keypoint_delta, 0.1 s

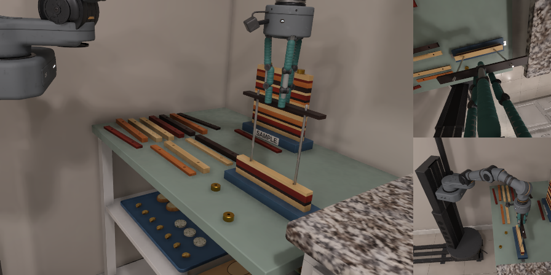R 174 189 810, 0 100 -1, 90 -1 -43, 32. Base. Camera 442, 2 34 94, 100 -5 0

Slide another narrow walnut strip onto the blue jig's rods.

R500511500507500497493500503 B500500500
